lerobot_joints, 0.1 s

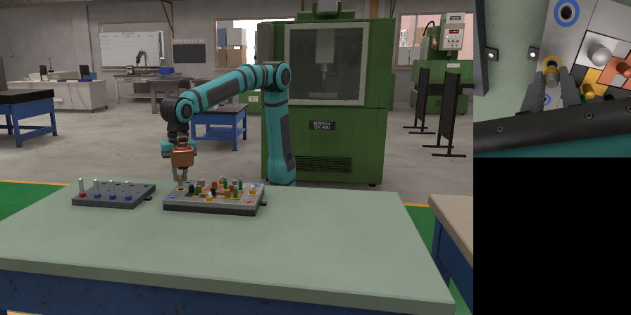R joints 18 3 99 0 77 -55, 660 -190 930, 0 0 -100, -61 79 0, 21. Camera 1772 459 1331, -90 -36 -26, -37 93 -1
{"j1.pos": 17.5, "j2.pos": 3.4, "j3.pos": 99.1, "j4.pos": -0.2, "j5.pos": 77.4, "j6.pos": -54.8, "grip.pos": 20}

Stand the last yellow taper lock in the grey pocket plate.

{"j1.pos": 17.7, "j2.pos": 3.3, "j3.pos": 99.3, "j4.pos": 0.2, "j5.pos": 77.1, "j6.pos": -55.0, "grip.pos": 17}
